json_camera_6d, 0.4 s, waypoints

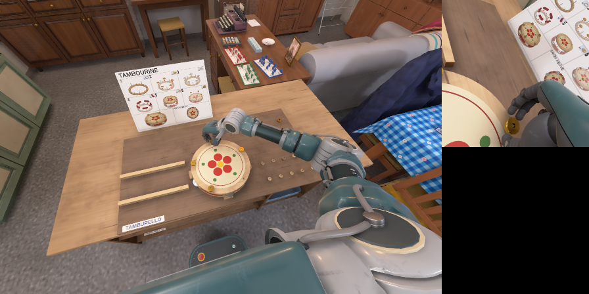R -40 -28 779, 1 53 85, -82 -48 32, 29, tips 15 25 124, 24 69 125, 6 69 125, -10 41 63, -22 40 57. Base. Camera 722, 0 -54 -84
{"arm": {"position": [-0.040, -0.028, 0.779], "rotation": [-0.572, 0.698, -0.432, -0.820, -0.477, 0.316], "gripper": 0.029, "thumb": [0.015, 0.025, 0.124], "index": [0.024, 0.069, 0.125], "middle": [0.006, 0.069, 0.125], "ring": [-0.010, 0.041, 0.063], "little": [-0.022, 0.040, 0.057]}, "base": [0.000, 0.000, 0.000]}

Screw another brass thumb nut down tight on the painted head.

{"arm": {"position": [-0.041, -0.028, 0.778], "rotation": [0.084, 0.840, -0.536, -0.996, 0.074, -0.039], "gripper": 0.030, "thumb": [0.015, 0.024, 0.124], "index": [0.024, 0.069, 0.125], "middle": [0.006, 0.069, 0.125], "ring": [-0.010, 0.041, 0.065], "little": [-0.021, 0.039, 0.059]}, "base": [0.000, 0.000, 0.000]}
